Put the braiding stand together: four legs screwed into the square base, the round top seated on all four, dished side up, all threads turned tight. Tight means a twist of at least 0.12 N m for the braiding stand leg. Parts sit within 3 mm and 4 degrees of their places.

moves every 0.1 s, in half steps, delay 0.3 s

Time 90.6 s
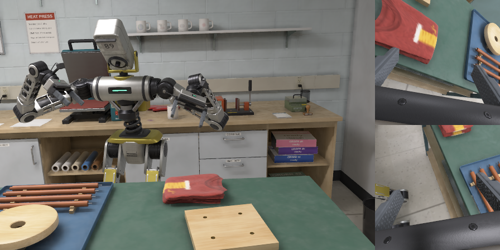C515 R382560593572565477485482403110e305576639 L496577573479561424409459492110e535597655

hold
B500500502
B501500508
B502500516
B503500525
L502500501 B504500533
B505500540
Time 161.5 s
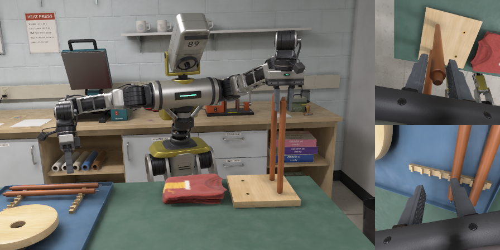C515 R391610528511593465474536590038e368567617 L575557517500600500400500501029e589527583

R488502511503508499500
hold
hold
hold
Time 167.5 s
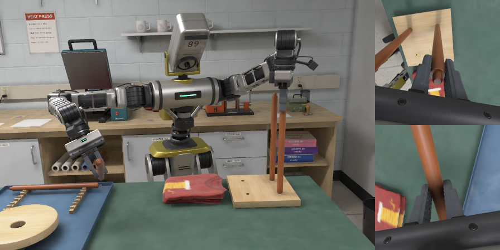C515 R433596489549581467418531453019e374555573 L575557517500600500454500411019e589525584

R570476504478452482500 L500504500500612500510
R570474510479454480500 L500502500500572500500
R572478517482454479500
R576474525483454475500
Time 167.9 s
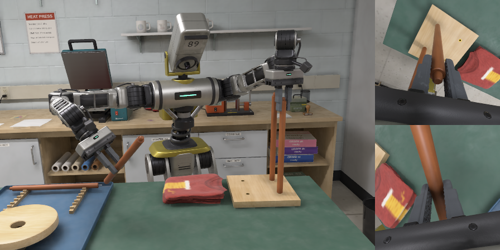C515 R447591488566571477444528422019e378553565 L575557517500600500402500480019e589526583

R578474532484456472500
R581476541485458470500
R582478550486460466500
R583478561489462463500e521518475
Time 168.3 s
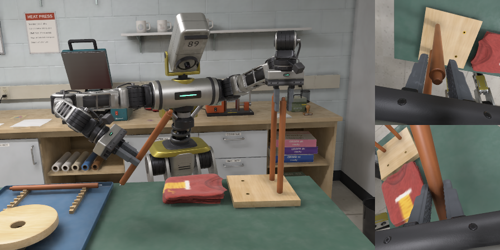C515 R465585493584554497482521404019e383554557 L575557517500600500400500501029e589527583

R584480570492464461500e522518478
R584482578492470461500 L500500500500502500500
R582486584494474460500
R573488579497478463500
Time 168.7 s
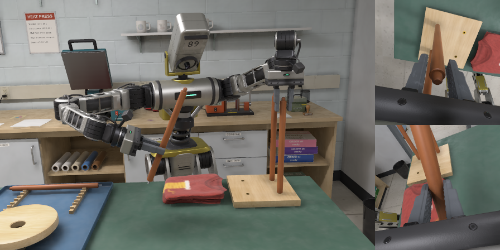C515 R481581503593534516511514402019e387557553 L575557517500600500400500500029e589527583

R562490569498482468500
R544494552497488476500
R527496534499492485500
R511498516
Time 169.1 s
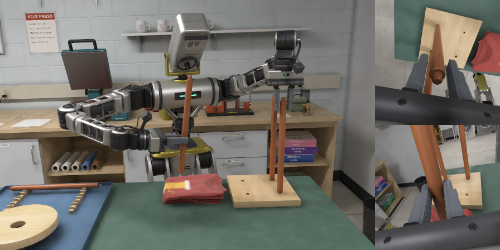C515 R498578520594509532532504405019e391564550 L575557517500600500400500501029e589527583

hold
hold
hold
R500500500
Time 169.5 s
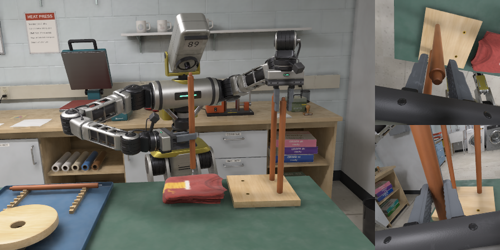C515 R503578527593500537537500407019e394568548 L575557517500600500400500501029e589527583

R500500500501500498500 L500500500500492500500
L500500500500450500500e501492504
L500500500500404500500
L502498501500384500500
L500500500500380500500e497492503
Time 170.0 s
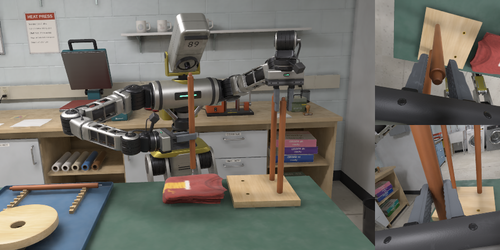C515 R503578527593500537537500407019e394568548 L575557517500600500400500495029e589527583

L500500500500378500500
R500498500 L500498500500378500500
L500500500500380500500e499492504
L500500500500380500500
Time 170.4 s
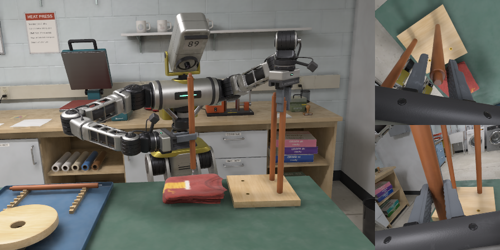C515 R503578526593500537537500407019e394568548 L575557517500600500447500415029e589525584

L500500500500378500500
L500500500500378500500e496490505
L500500500500380500500
L500498500500380500500
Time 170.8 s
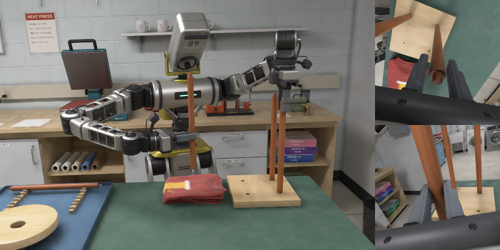C515 R503578526593500537537500407019e394568548 L575557517500600500523500403029e589524584

L500500500500378500500e496490505
L500500500500378500500
L500500500500380500500
L500502500499380502500e496488505
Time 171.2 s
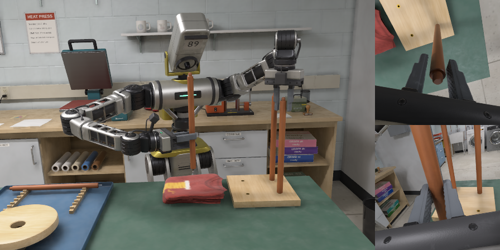C515 R503578526593500537537500407019e394568548 L575557517500600500590500457029e588522585

L500500500499378502500
L499498502500378500500
L500500500500380500500e492488504
L500500500500380500500
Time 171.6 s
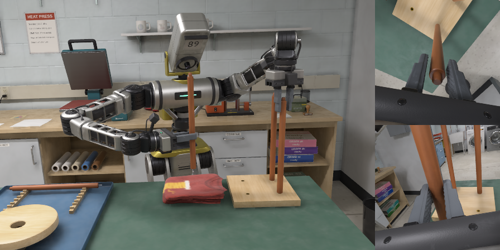C515 R503578526593500537537500407019e394568548 L575557517500600500590500544029e587520586

L500498500500378500500
L500500500500378500500e492488504
L500500500500380500500
L500500500500380500500
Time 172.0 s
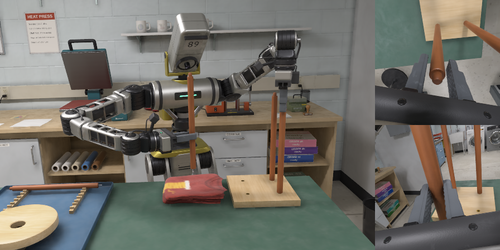C515 R503578526593500537537500407019e394568548 L575557517500600500522500598029e586518586

L500500500499380502500e492486506
L500500500499388502471
L499500502500428500500
hold
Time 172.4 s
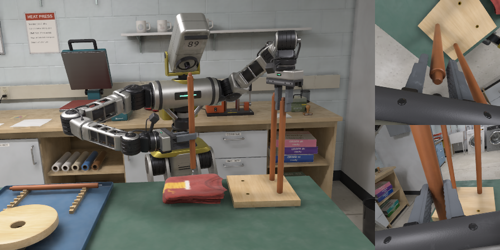C515 R503578526593500537537500407019e394568548 L575557517500600500429500570029e584515587

L500502500500496500500
hold
hold
L500502500500550500500
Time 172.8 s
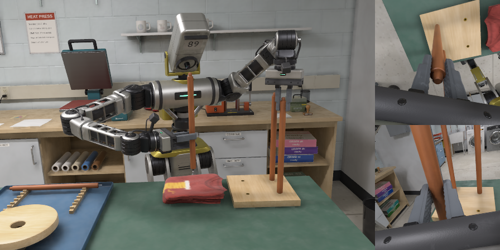C515 R503578526593500537537500407019e394568548 L575557517500600500410500544019e583514588

L500502500500600500500e507508498
L500502500500620500500
L500504500500622500500
L500504500500622500500e508512496
L500504500500622500500
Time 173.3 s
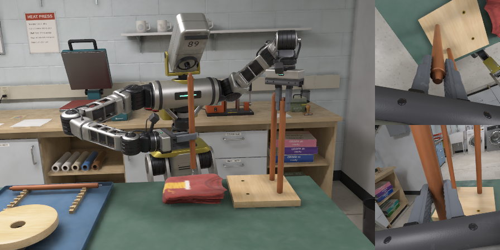C515 R503578526593500537537500407019e394568548 L575557517500600500440500580019e584515587

L500504500500620500500
L500504500500620500500e507510498
L500504500500622500500
L500504500500622500500
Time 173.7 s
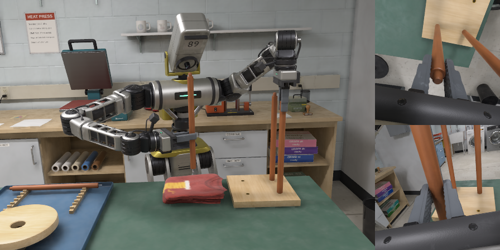C515 R503578526593500537537500407019e394568548 L575557517500600500514500599019e585517586

L500504500500622500500e507512498
L500504500500622500500
L500504500500620500500
L500504500500620500500e506508500
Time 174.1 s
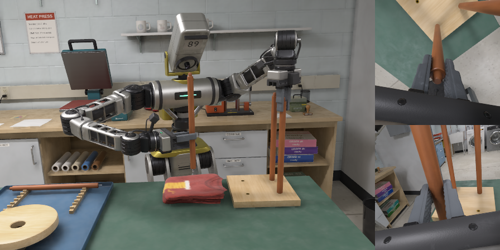C515 R503578526593500537537500407019e394568548 L575557517500600500586500551019e587520586

L500504500500622500500
L500504500500622500500
L502504501500620500500e506510500
L502504501500620500500
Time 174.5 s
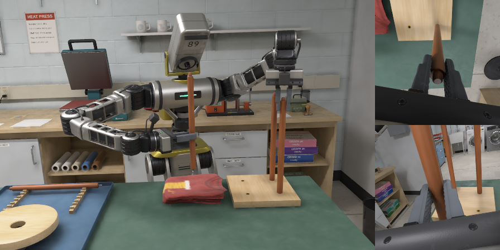C515 R503577526593500537537500407019e394568548 L575557517500600500589500454019e588522585

L500504500500622500500
L502504501500622500500e504508499
L502504501500620500500
L500504500500620500500
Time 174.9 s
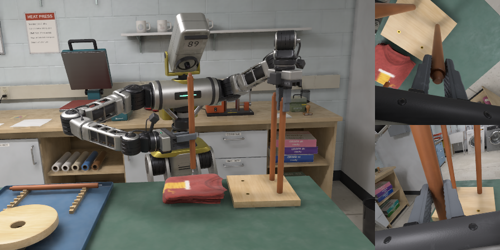C515 R503578526593500537537500407019e394568548 L575557517500600500520500402019e589525584

L502504501500622500500e504506499
L500504500500622500500
L500504500500620500500
L501504498500612500510e503506499
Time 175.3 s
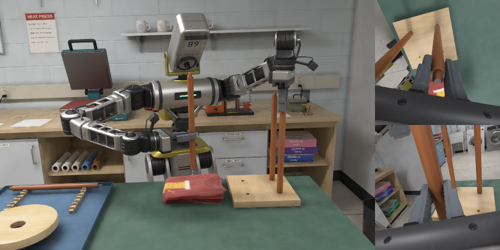C515 R503578527593500537537500407019e394568548 L575557517500600500436500424019e589526584

L500504500500572500500
L500502500500528500500
hold
hold
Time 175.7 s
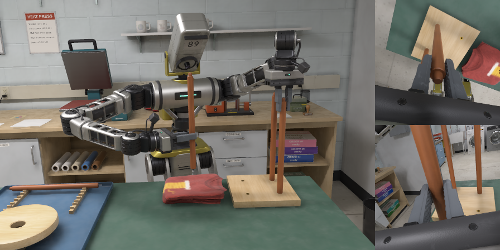C515 R503578527593500537537500407019e394568548 L575557517500600500400500496029e590527583

hold
hold
hold
hold
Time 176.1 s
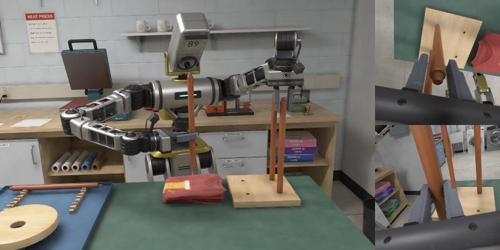C515 R503578526593500537537500407019e394568548 L575557517500600500400500501029e590527583

L500500500500450500500
L500500500500400500500
L500500500500380500500e497492503
L500500500500380500500
L500500500500378500500
L500500500500378500500e499490504
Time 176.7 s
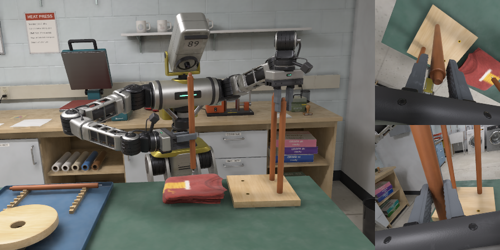C515 R503578526593500537537500407019e394568548 L575557517500600500416500446029e589526583

L500500500500380500500
L500498500500380500500
L500500500500378500500e497492503
L500500500500378500500
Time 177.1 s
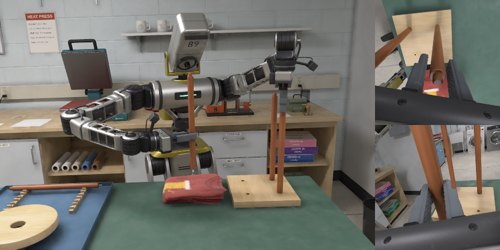C515 R503577526593500537537500407019e394568548 L575557517500600500489500401029e589524584

L500500500499380502500e496488505
L500500500499380502500
L500500500500378500500
L500500500500378500500e495490503
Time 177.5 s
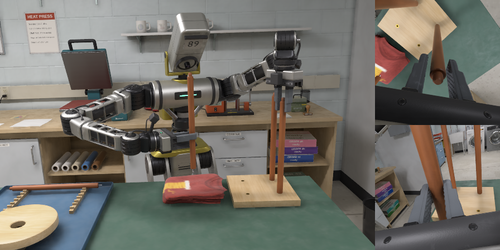C515 R503578526593500537537500407019e394568548 L575557517500600500563500422029e589523584

L500500500500380500500
L500500500500380500500
L500500500499378502500e496488505
L500500500499378502500
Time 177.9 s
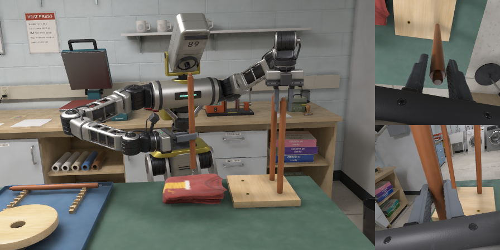C515 R503578526593500537537500407019e394568548 L575557517500600500600500501029e588521585

L500498500500380500500
L500500500500380500500e492488504
L500500500500378500500
L499500502500378500500
